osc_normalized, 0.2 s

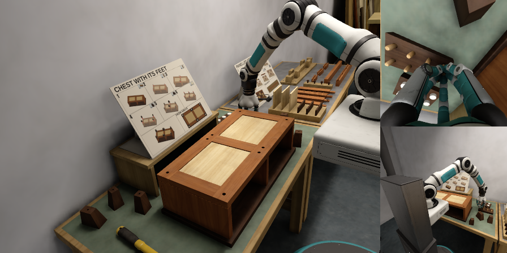R 635 -240 798, 0 0 -100, 39 92 0, 4, tips 0 -10 147, 10 -3 147, 6 8 148, -6 8 147, -10 -3 147. Base. Camera -43 878 1457, 63 -63 -46, -74 -66 -11

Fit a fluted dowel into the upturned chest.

[0.002, 0.000, 0.065, 0.000, 0.000, 0.000, 1.00, 0.000, 0.000, 0.000, 0.000, 0.000, 0.000, 0.000, 0.000, 0.000, 0.000, 0.000, 0.000, 0.000, 0.000, 0.000, 0.000, 0.000, 0.000]
